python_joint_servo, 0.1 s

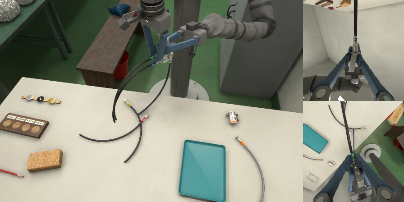R joints 89 7 -62 48 129 -144 -44, 666 -78 278, -4 3 -100, -65 -76 1, 10. L joints 36 23 -49 110 0 -26 43, 630 -53 285, 75 -64 13, 62 76 18, 16. Camera 1228 13 753, -61 -13 -78, -16 99 -4
right.servo_j([1.555, 0.114, -1.080, 0.838, 2.255, -2.505, -0.773])
right.gripper.move(0.010)
left.servo_j([0.620, 0.407, -0.855, 1.915, -0.004, -0.458, 0.752])
left.gripper.move(0.016)

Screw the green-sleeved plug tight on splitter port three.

right.servo_j([1.555, 0.114, -1.078, 0.838, 2.256, -2.505, -0.774])
right.gripper.move(0.007)
left.servo_j([0.729, 0.475, -1.017, 1.915, -0.236, -0.499, 0.456])
left.gripper.move(0.000)
